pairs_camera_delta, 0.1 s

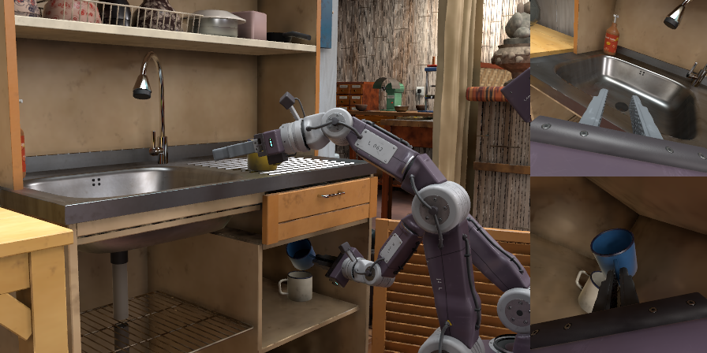R 164 258 1822, -54 -3 84, 58 -74 35, 8. L -90 -50 1287, -92 19 33, 31 -13 94, 38. Camera 651, 1 -99 -14

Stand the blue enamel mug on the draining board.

R: position x=+0 y=-1 z=+0 rotation rx=+0.1 ry=-0.1 rz=+0.1 grip=-7 | L: position x=+0 y=+0 z=+0
